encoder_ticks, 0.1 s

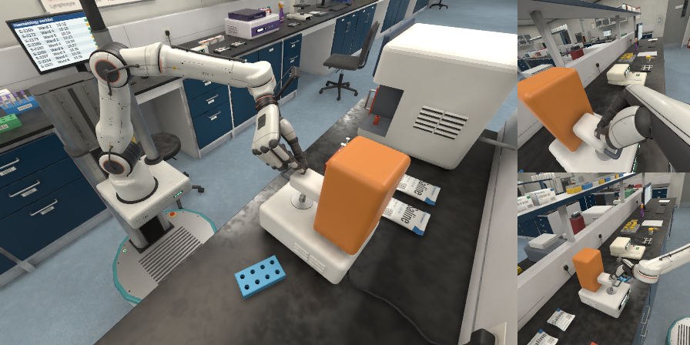R joints -40 14 88 -81 84 128, 686 259 253, 69 15 -71, 20 -98 -1, 0, tips 24 57 176, 24 74 178, 9 62 95, -14 59 84, -31 58 76. Torso joints 432. Camera 921 -194 703, -48 55 -68, 77 64 -2
1588,2211,3052,1124,3003,3500,0,24,57,176,24,74,178,9,62,95,-14,59,84,-31,58,76,432

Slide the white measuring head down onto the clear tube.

1589,2216,3047,1125,3009,3491,0,21,62,175,25,68,177,9,62,95,-14,59,83,-30,58,76,432
